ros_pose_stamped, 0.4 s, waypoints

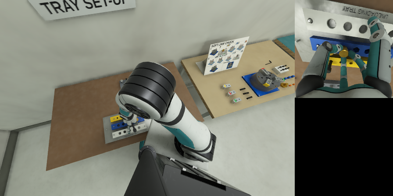R 113 375 53, 0 0 -100, 20 98 -1, 23, tips 0 -18 146, 89 -29 145, 13 15 146, -13 16 146, -89 -29 145. Base. Head 18 66. Camera -3 208 875, 39 12 -91, 30 -95 0
pose: {position: {x: 0.1129, y: 0.3752, z: 0.0527}, orientation: {x: -0.100, y: -0.995, z: 0.002, w: 0.001}}
gripper: {position: 0.0225}
thumb: {thumb_x: 0.0000, thumb_y: -0.0176, thumb_z: 0.1456}
index: {index_x: 0.0893, index_y: -0.0286, index_z: 0.1448}
middle: {middle_x: 0.0125, middle_y: 0.0147, middle_z: 0.1463}
ring: {ring_x: -0.0129, ring_y: 0.0164, ring_z: 0.1461}
little: {little_x: -0.0892, little_y: -0.0288, little_z: 0.1446}
base: {forward: 0.0000, left: 0.0000, turn_left: 0.000}
head: {pan: 0.307, tilt: 1.147}

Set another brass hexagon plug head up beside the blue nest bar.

pose: {position: {x: 0.1130, y: 0.3751, z: 0.0522}, orientation: {x: -0.100, y: -0.995, z: 0.002, w: 0.001}}
gripper: {position: 0.0306}
thumb: {thumb_x: 0.0000, thumb_y: -0.0229, thumb_z: 0.1453}
index: {index_x: 0.0913, index_y: -0.0296, index_z: 0.1438}
middle: {middle_x: 0.0153, middle_y: 0.0189, middle_z: 0.1463}
ring: {ring_x: -0.0158, ring_y: 0.0204, ring_z: 0.1457}
little: {little_x: -0.0912, little_y: -0.0298, little_z: 0.1436}
base: {forward: 0.0001, left: 0.0000, turn_left: 0.000}
